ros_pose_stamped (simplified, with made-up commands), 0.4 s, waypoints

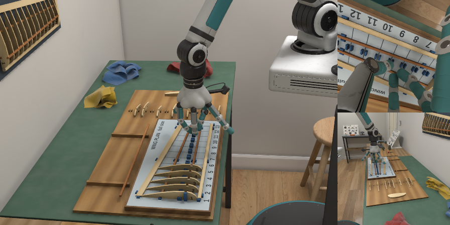R 358 358 92, -1 -1 -100, 35 94 -2, 12, tips 0 -14 147, 109 -35 133, 8 12 146, -8 11 146, -112 -36 130. Base. Camera -86 1622 840, 34 -82 -46, -93 -36 -5
pose: {position: {x: 0.3576, y: 0.3579, z: 0.0923}, orientation: {x: -0.178, y: -0.984, z: 0.007, w: 0.004}}
gripper: {position: 0.0117}
thumb: {thumb_x: 0.0000, thumb_y: -0.0136, thumb_z: 0.1469}
index: {index_x: 0.1087, index_y: -0.0351, index_z: 0.1330}
middle: {middle_x: 0.0080, middle_y: 0.0117, middle_z: 0.1465}
ring: {ring_x: -0.0083, ring_y: 0.0110, ring_z: 0.1463}
little: {little_x: -0.1124, little_y: -0.0363, little_z: 0.1297}
base: {forward: 0.0000, left: 0.0000, turn_left: 0.000}

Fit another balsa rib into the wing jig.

pose: {position: {x: 0.3848, y: 0.2351, z: 0.0917}, orientation: {x: -0.415, y: -0.910, z: -0.001, w: 0.012}}
index: {index_x: 0.1124, index_y: -0.0362, index_z: 0.1293}
middle: {middle_x: 0.0078, middle_y: 0.0116, middle_z: 0.1465}
ring: {ring_x: -0.0083, ring_y: 0.0112, ring_z: 0.1462}
little: {little_x: -0.1119, little_y: -0.0362, little_z: 0.1303}
base: {forward: -0.0001, left: 0.0000, turn_left: 0.000}
